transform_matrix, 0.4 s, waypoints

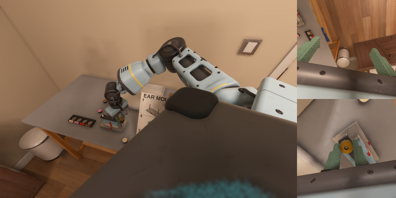R 483 -245 886, 0 -1 -100, -8 100 -1, 26. L 459 175 1281, 0 0 -100, 0 100 0, 110. Base. Head -47 44. Camera 91 -61 1430, 49 -53 -69, -74 -68 0
right matrix: -0.997 -0.078 0.000 0.483 -0.078 0.997 -0.009 -0.245 0.001 -0.009 -1.000 0.886; gripper: 0.026
left matrix: -1.000 0.000 0.003 0.459 0.000 1.000 -0.002 0.175 -0.003 -0.002 -1.000 1.281; gripper: 0.110
base: 0.000 0.000 0.000
head: -0.827 0.764

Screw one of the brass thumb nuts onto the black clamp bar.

right matrix: -0.711 0.703 0.007 0.482 0.703 0.711 -0.006 -0.244 -0.009 0.001 -1.000 0.886; gripper: 0.000
left matrix: -1.000 0.000 0.002 0.459 0.000 1.000 -0.002 0.175 -0.002 -0.002 -1.000 1.281
head: -0.824 0.764
